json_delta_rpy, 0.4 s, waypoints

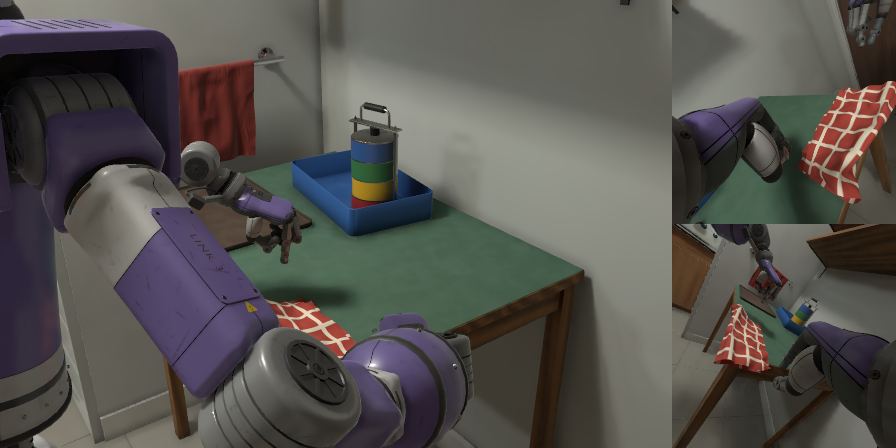R 386 -262 862, 24 35 -91, 52 74 42, 5, tips 15 32 124, 16 61 125, 6 44 74, -10 40 66. L 460 71 887, 12 -12 -99, -69 70 -17, 0, tips 21 -44 80, 17 -48 125, 6 -43 75, -10 -40 66. Base. Camera -194 -785 1461, 61 67 -43, 73 -68 -2

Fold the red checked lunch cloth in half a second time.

{"right": {"position": {"x": -0.3, "y": 0.7, "z": 0.1}, "grip": 0.05, "thumb": {"thumb_x": -0.1, "thumb_y": 0.1, "thumb_z": 0.0}, "index": {"index_x": -0.1, "index_y": -0.1, "index_z": 0.0}, "middle": {"middle_x": -0.1, "middle_y": -0.4, "middle_z": -0.6}, "ring": {"ring_x": 0.0, "ring_y": 0.0, "ring_z": 0.1}}, "left": {"position": {"x": 0.4, "y": 1.3, "z": -0.2}, "rotation": {"roll": 0.1, "pitch": 0.0, "yaw": 0.2}, "thumb": {"thumb_x": -0.2, "thumb_y": 0.2, "thumb_z": -0.5}, "index": {"index_x": -0.2, "index_y": 0.2, "index_z": 0.2}, "middle": {"middle_x": -0.2, "middle_y": 0.6, "middle_z": -0.1}, "ring": {"ring_x": 0.3, "ring_y": 0.4, "ring_z": 0.7}}, "base": {"forward": 34.4, "left": -18.2, "turn_left": 9.3}}
